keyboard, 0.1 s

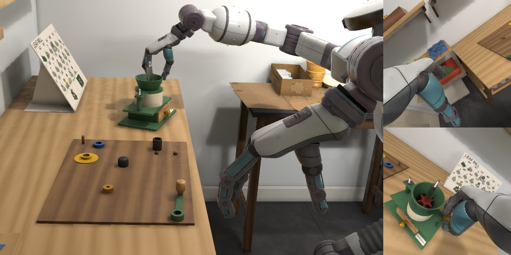R -104 515 1828, 0 100 3, -100 0 -2, 18, tips 22 38 153, 34 75 154, 9 77 154. L 145 376 652, 0 100 0, 100 0 4, 119, tips 21 13 152, 30 -130 154, 6 -130 154. Base. Camera 665, 2 37 93, 100 -5 0

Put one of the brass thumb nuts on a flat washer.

R> e4 x16 thumb 0 3 -1 index -1 -1 0 middle 0 -1 0
